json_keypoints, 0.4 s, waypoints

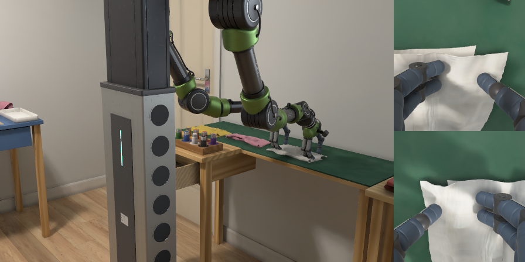R 706 -85 804, 26 0 -97, -97 3 -26, 39, tips 0 -29 146, 12 27 146, -12 28 146. L 708 97 804, 26 0 -97, 97 3 26, 38, tips 0 29 146, 12 -25 147, -12 -28 146. Base. Camera -799 -1122 1337, 62 75 -24, 77 -63 0
{"right": {"points": [674.7, -85.8, 920.1, 734.4, -86.3, 811.9, 677.3, -84.7, 796.6], "thumb": [0.0, -29.0, 145.5], "index": [11.5, 26.6, 146.2], "middle": [-11.5, 27.7, 146.3]}, "left": {"points": [677.3, 97.1, 920.0, 736.5, 97.8, 811.7, 680.2, 95.8, 796.6], "thumb": [0.0, 29.2, 145.6], "index": [11.5, -24.9, 146.5], "middle": [-11.5, -27.5, 146.3]}, "base": [0.0, 0.0, 0.000]}

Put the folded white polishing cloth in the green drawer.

{"right": {"points": [662.4, -86.1, 916.0, 723.1, -86.6, 808.0, 664.3, -84.9, 792.2], "thumb": [0.0, -29.1, 145.5], "index": [11.5, 30.5, 147.1], "middle": [-11.5, 27.9, 146.5]}, "left": {"points": [660.1, 98.4, 914.1, 721.2, 99.1, 806.2, 661.1, 96.9, 790.1], "thumb": [0.0, 29.3, 145.6], "index": [11.5, -33.3, 148.2], "middle": [-11.5, -29.2, 147.3]}, "base": [-0.1, 0.1, 0.000]}
